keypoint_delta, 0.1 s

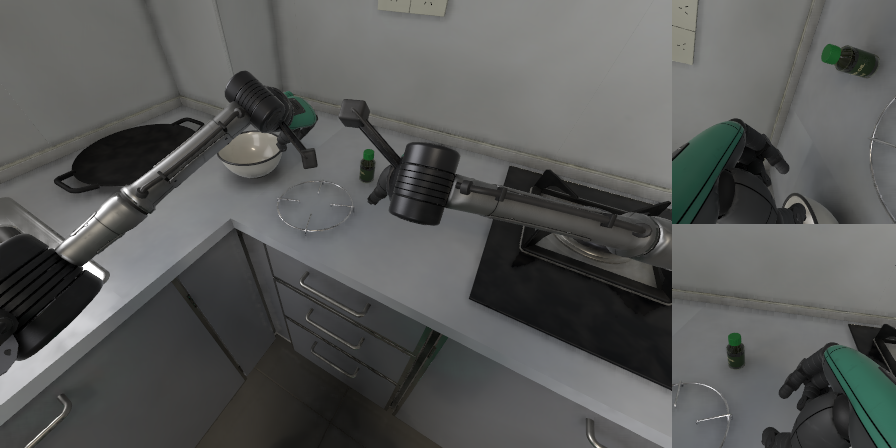R 80 307 383, -32 84 44, 67 -13 73, 19, tips 15 23 124, 15 71 125, 7 44 74, -10 40 66, -21 39 60. L -94 311 556, -33 81 49, -67 16 -72, 19, tips 15 -23 125, 15 -71 125, 7 -43 74, -10 -40 66, -21 -39 59. Base. Head 0 35. Camera 432, 0 71 70, 100 0 0

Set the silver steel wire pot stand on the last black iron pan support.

R493508514501501498490501494t500499500i500500501m500500501r500500501l500501500 L488501498531515490515515479t501489497i501510498m500500499r500500498l500500499 E500500
